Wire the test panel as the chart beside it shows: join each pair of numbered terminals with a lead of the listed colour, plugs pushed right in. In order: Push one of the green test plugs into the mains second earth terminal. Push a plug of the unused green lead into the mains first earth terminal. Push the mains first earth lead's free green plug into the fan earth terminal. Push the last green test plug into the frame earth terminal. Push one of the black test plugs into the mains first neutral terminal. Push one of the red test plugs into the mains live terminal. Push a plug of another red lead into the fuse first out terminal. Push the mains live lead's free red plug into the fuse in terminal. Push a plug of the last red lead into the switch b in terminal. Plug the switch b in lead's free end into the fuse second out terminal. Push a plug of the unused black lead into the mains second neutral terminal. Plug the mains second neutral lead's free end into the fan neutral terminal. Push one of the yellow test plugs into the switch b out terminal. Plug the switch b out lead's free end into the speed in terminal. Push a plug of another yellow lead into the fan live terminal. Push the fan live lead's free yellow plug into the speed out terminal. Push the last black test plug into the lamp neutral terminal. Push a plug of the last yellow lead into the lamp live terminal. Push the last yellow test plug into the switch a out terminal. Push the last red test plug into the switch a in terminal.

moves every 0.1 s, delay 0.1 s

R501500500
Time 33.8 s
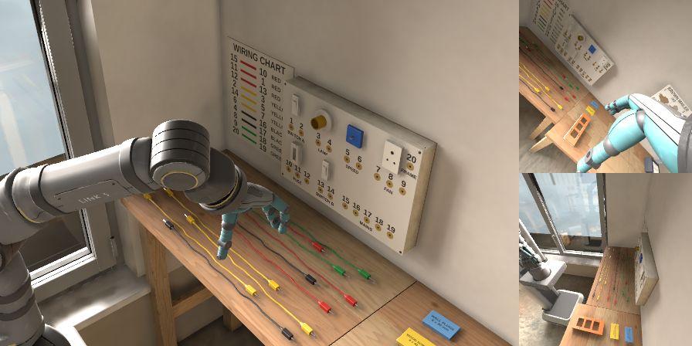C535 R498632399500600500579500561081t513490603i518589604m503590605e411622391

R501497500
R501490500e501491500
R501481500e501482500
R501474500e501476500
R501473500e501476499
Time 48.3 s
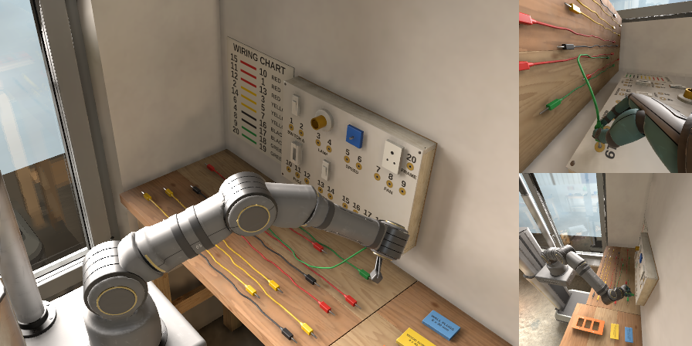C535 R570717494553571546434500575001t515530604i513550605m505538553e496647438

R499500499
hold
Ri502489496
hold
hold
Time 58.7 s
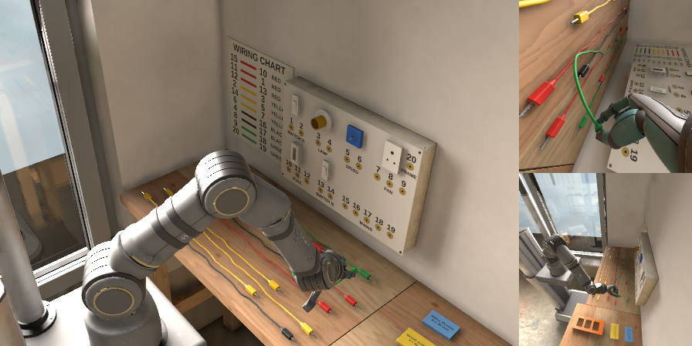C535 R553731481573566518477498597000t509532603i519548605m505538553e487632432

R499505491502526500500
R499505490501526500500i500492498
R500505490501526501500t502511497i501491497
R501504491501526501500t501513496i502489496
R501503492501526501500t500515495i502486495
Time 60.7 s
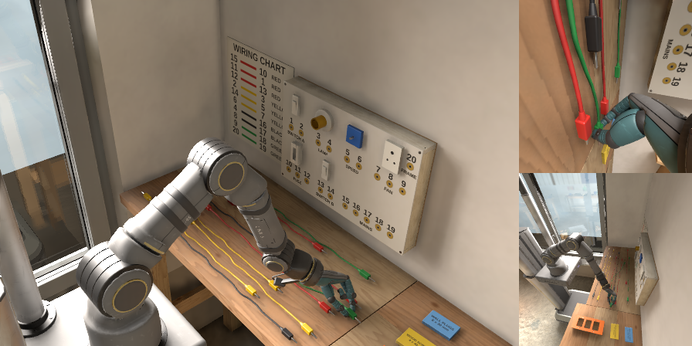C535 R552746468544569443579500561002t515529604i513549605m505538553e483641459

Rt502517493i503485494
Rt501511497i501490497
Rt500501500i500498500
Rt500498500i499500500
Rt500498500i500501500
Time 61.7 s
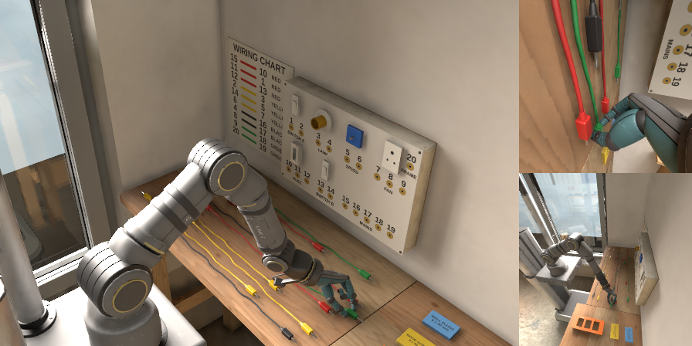C535 R552746468544569443579500561008t514525604i513554605m505538553e483641459

Rt499496500m500499506
Rt499500500m500500505
Ri500501500m500500502
R501498500t500502500m500500502
R501495500
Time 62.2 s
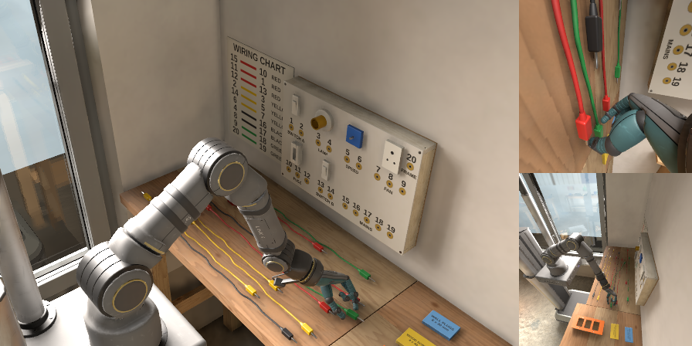C535 R552746468544569443579500561018t513518604i513559605m505537561e483641459

R501493500
R500494499
hold
hold
hold
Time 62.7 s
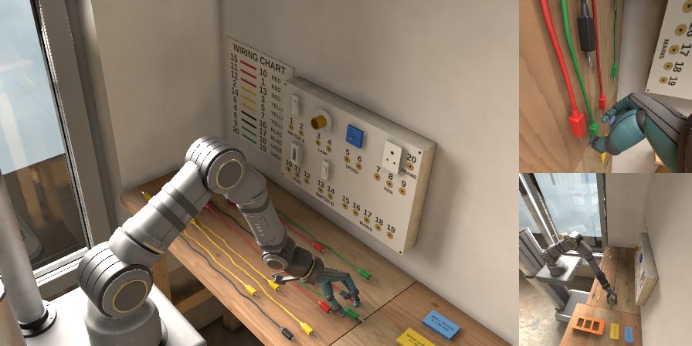C535 R552744468544569443579500561017t513519604i513560605m505536562e482640458

R499491501t500501500i500499500
R497481503500499500500t500504500i500496500
R489476510
R482477517500499500500t500501500i500499500
R481484518500498500500t500507498i500493498m500500499
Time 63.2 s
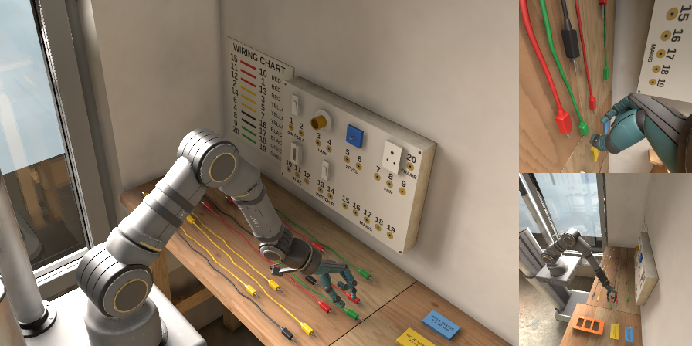C535 R551739469545569443579499562013t513522604i513557605m505536562e479636457

R486492513t500501500i500498500m500500501
R492498506t501508498i501492498m500500499
Rt501513496i502487496m500500497
Rt500499500i499500500m500501500
Rt499494502i499507502
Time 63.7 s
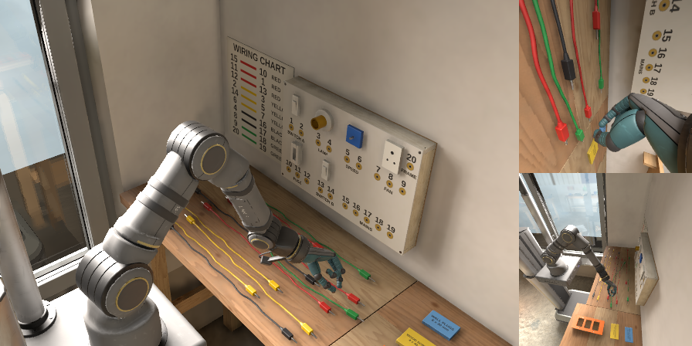C535 R545735475546569444578499563000t514532602i514546602m505536560e475632458

Rm500500502
Rm500500501
R501500499
R504505496500497500500
R508510491500494500500
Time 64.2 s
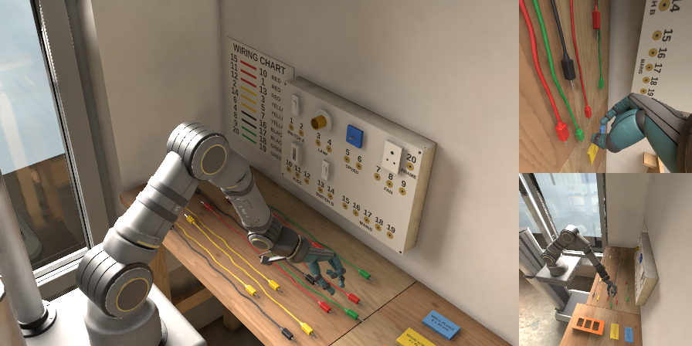C535 R545735475546569444578499563010t513524604i513555605m505537562e475632458

R512516487500491501500
R513520486500489501500
R512521487500490500500
R509520490500493500500
R506516493
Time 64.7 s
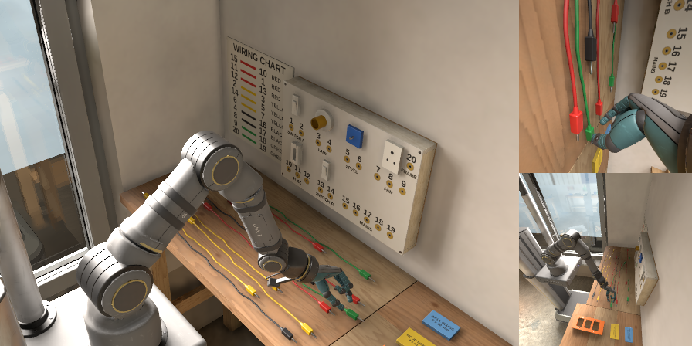C535 R550743470553569451568500574010t513523604i513555605m505537562e481636456

R504511496
R502506498
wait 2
Rt501503500i500498500
Rt501505500i500496500
hold
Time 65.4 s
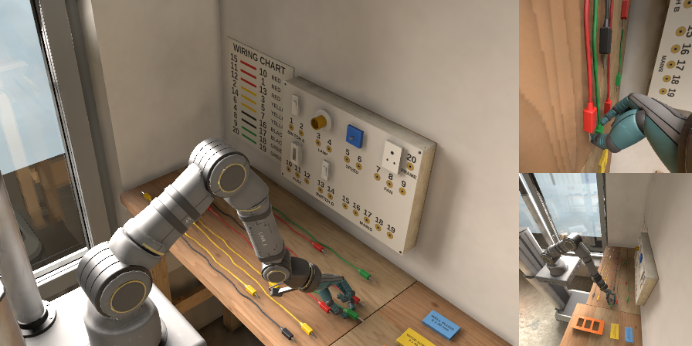C535 R552746468554569452566500575010t512524604i513555605m505537562e484640456

Rt501505500i501495500
Rt501505500i501494500
Rt501505500i501494500
Rt501505500i501493500
Rt501501500i501495499
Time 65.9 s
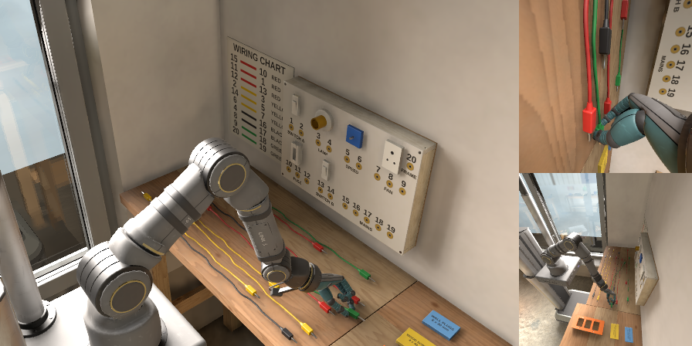C535 R552746468554569452566499575003t512529605i513552606m505537562e484640456

Rt501509497i502489496m500500499
Rt502516493i503482492m500500497
R500500499t502521491i504478490
R500494499500499501500t502519492m500500497
R500486499500498501500t502519492i504478491m500500497
